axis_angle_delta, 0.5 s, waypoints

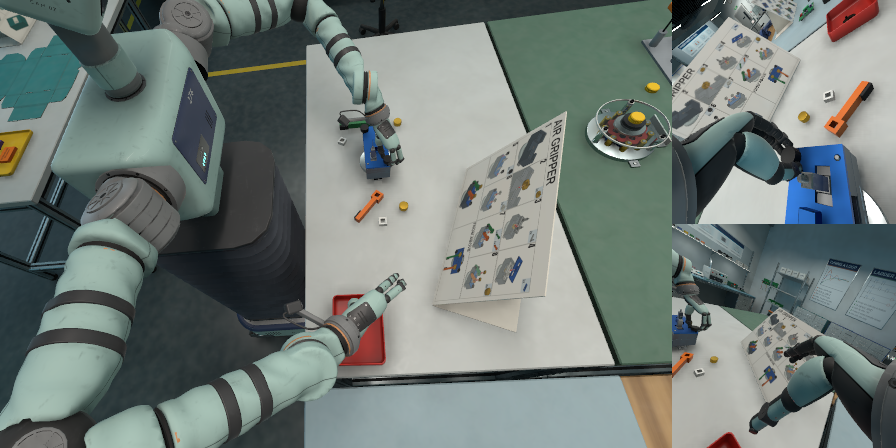R 387 -307 1086, 14 50 -85, 88 32 34, 81, tips 13 -10 103, 18 89 104, 3 90 105. L 460 100 950, 0 0 -100, -61 79 0, 20, tips 13 -23 104, 18 -55 105, 3 -56 104. Base. Camera 381 -484 1714, -8 46 -88, 99 -4 -12

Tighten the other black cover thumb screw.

right position: 0.0 0.0 0.0
left position: 0.0 0.1 0.0; rotation: 0.02 -0.01 -1.00 24.3; gripper: 0.4; thumb: 0.0 -1.2 -0.3; index: -0.1 0.8 -0.2; middle: 0.0 0.3 0.0
base: 0.0 0.0 0.0
